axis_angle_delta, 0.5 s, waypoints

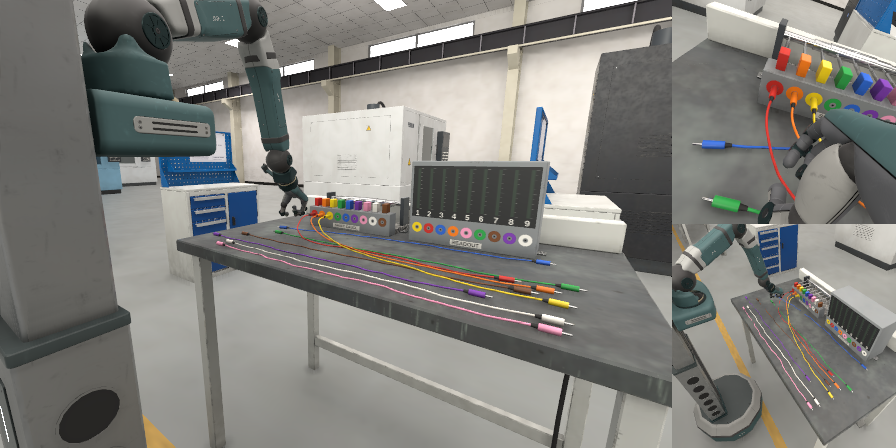R 603 177 63, -1 39 -92, 96 -26 -12, 11, tips 18 28 107, 17 66 107, 6 43 74. Base. Camera -201 -573 260, 81 56 -20, 57 -82 0

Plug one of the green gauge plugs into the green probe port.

position: -2.2 1.7 -2.6; rotation: -0.41 -0.40 0.82 14.5; gripper: 1.1; thumb: 0.0 0.0 0.0; index: 0.0 0.0 0.0; middle: 0.0 0.0 -0.1
base: 0.0 0.0 0.0
